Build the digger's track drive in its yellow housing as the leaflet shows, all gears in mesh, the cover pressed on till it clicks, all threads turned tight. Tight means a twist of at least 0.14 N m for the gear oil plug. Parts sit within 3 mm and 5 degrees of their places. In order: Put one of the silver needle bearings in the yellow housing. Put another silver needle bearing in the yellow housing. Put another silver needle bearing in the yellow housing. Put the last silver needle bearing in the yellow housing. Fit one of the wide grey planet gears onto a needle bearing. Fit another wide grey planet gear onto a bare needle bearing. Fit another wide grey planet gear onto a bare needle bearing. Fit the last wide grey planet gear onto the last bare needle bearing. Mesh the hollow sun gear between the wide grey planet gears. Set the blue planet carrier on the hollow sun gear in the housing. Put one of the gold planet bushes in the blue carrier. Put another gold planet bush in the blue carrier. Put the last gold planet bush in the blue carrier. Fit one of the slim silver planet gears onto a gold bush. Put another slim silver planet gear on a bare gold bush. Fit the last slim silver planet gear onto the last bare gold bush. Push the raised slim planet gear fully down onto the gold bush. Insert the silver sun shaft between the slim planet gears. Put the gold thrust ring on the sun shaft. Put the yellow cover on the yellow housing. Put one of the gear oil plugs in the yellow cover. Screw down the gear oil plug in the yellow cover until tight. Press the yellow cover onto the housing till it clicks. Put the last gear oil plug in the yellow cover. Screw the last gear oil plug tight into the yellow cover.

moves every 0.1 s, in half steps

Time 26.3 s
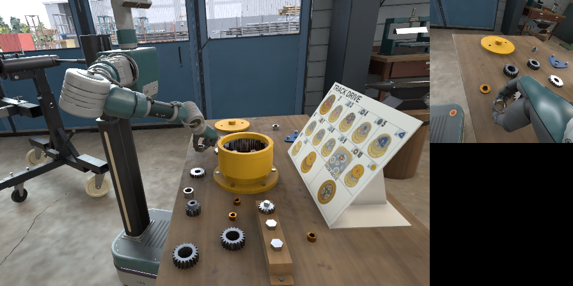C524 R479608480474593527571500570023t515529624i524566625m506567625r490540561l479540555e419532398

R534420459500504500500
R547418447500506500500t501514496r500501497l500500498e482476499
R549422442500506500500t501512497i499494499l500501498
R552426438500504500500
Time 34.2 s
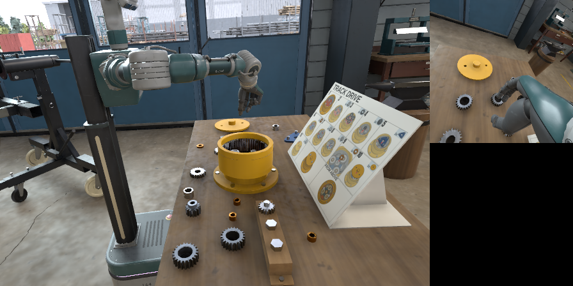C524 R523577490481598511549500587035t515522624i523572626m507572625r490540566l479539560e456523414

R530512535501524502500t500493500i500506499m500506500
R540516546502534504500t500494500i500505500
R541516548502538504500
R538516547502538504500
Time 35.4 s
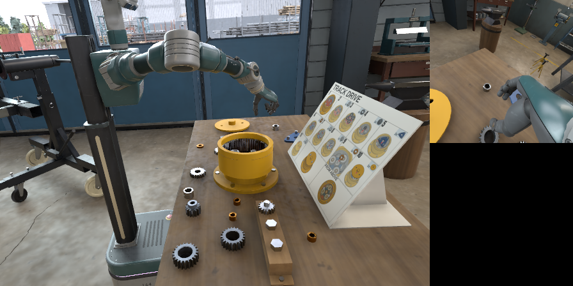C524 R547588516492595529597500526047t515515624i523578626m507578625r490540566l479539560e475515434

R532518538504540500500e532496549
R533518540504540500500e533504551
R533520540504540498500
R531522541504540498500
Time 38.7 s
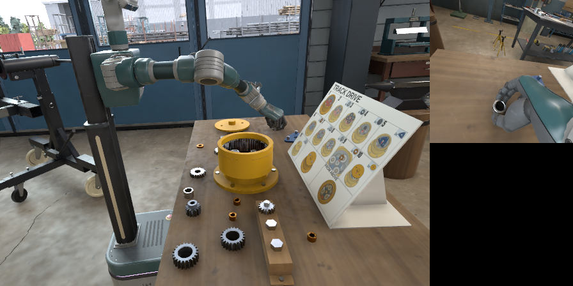C524 R564613535514593535592500462025t515527624i523567625m506568625r490540565l479539559e491531465

Ri499491498r500500497
R498494501t501518495i499490498m499490497r500500497l500500497
R497474499500502500500m499489497r500500497
R494452492r500500497l501501498
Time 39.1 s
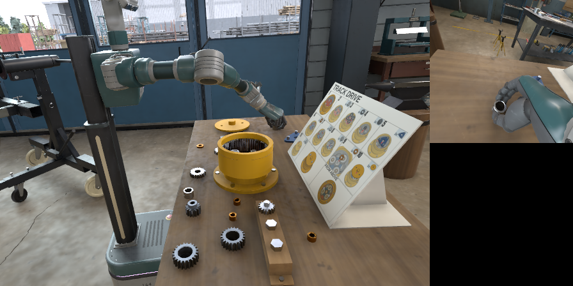C524 R564611535514593535592500461023t515528624i524565625m506566625r490540561l479539555e491530465

R482442464500506500500t501519494r500500497l501501498e488460462
R469442435500510500500e477454438
R461446417500512500500r500501497l500500498e467458420
R459450411500512500500e462466418
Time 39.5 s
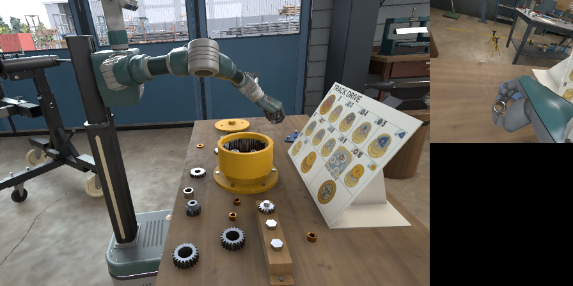C524 R559599524517593534590500456023t515528624i524565625m506566625r491540558l479540553e487521453

R458454409500514500500l500501498
R458456409498514501500
R458458409498516501500r499501499l500501499
R460458408500516500500e444482426
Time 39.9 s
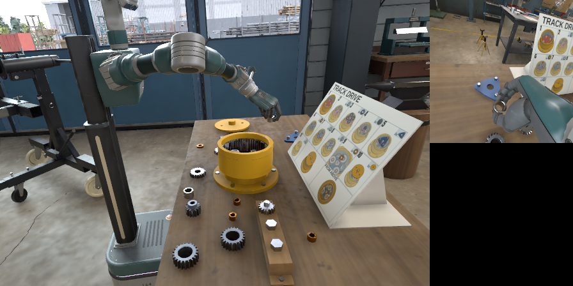C524 R551590504520593532584500446023t515528624i524565625m506566625r490541557l479541551e477517436

R459460407501516502500e437486427
R457460407501516502500r500502499l500501500e435492430
R457464407499516503500e430504430
R457466407498516501500e426522430
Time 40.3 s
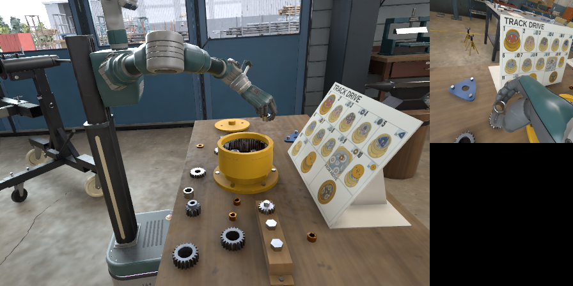C524 R543582484524593529578500437023t515528624i524565625m506566625r490543556l478542551e463515421

R456470406498516501500e423534433
R456472406500514500500e420530441
R456476406500514500500
R456484404500514500500
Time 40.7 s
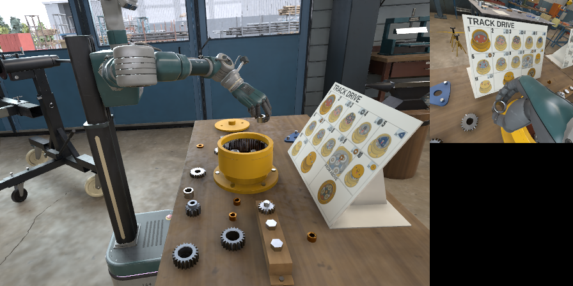C524 R534576464527593527570500429023t515528624i524565625m506566625r490543556l478542551e446521409

R457496403500514500500
R457512407501514502500
R466540428498512501500
R479566452498510501500
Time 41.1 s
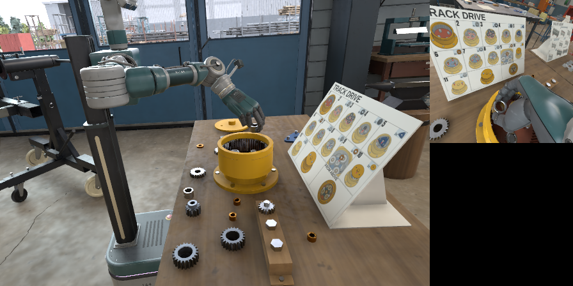C524 R527579445529593524563500422023t515528624i524565625m506566625r490543556l478542551e430530402

R490572478
R495560493
R496534502
hold
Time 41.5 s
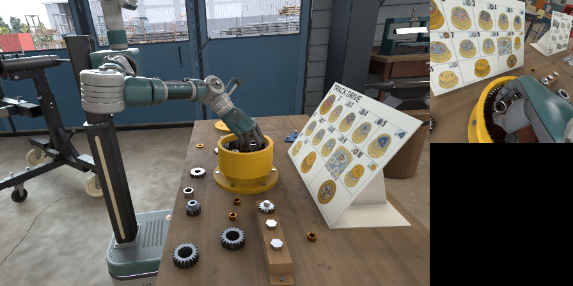C524 R525591442529593523561500421023t515528624i524565625m506566625r490543556l478542551e429532402

hold
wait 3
R498496501
hold
hold
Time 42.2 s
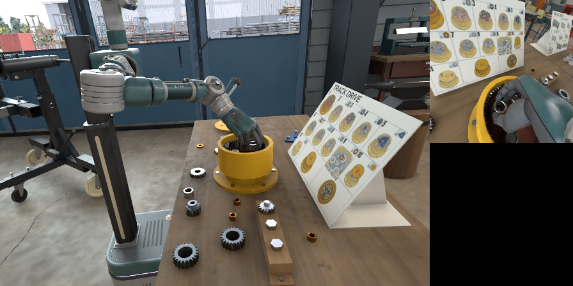C524 R525591442529593523561500421023t515528624i524565625m506566625r490543556l478542551e429532402

hold
R502502504498502501500
R502508505
R502512505498500501500
R499512503
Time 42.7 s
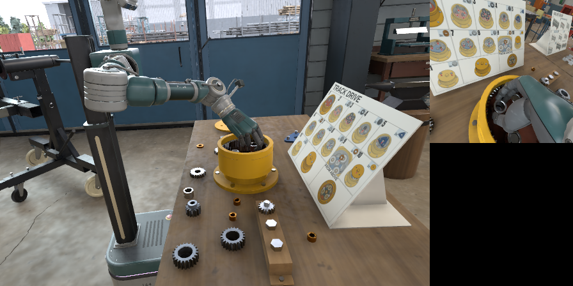C524 R526593442529593522561500421023t515528624i524565625m506566625r490543556l478542551e431532402

R497512503
R497512503
Rt500519494m500490496
R498502501
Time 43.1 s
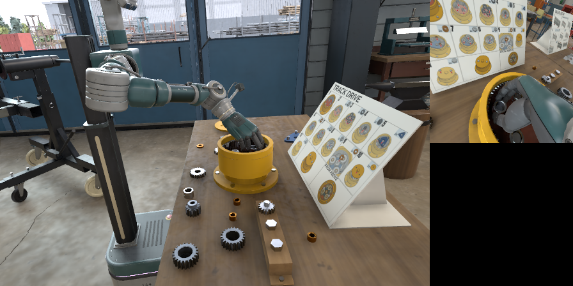C524 R526595442528593522561500421023t515528624i524565625m506566625r490543556l478542551e432532402

R498498501
hold
R498500501
R498508501
